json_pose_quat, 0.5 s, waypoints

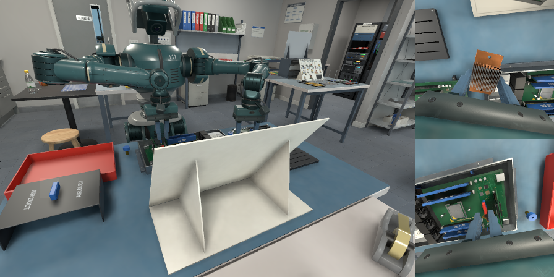R 397 -66 90, 0 1 -100, 0 -100 -1, 17. L 511 233 91, 0 0 -100, -30 -95 0, 56. Base. Camera 1068 -214 419, -80 40 -44, 43 90 5
{"right": {"position": [0.397, -0.066, 0.090], "rotation": [0.003, -1.000, 0.000, 0.002], "gripper": 0.017}, "left": {"position": [0.511, 0.233, 0.091], "rotation": [0.001, -0.988, 0.152, -0.001], "gripper": 0.056}, "base": [0.000, 0.000, 0.000]}

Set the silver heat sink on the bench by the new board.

{"right": {"rotation": [0.003, -1.000, 0.000, 0.001]}, "left": {"position": [0.540, 0.286, 0.065], "rotation": [0.000, -1.000, 0.007, -0.004], "gripper": 0.048}, "base": [0.000, 0.001, 0.000]}
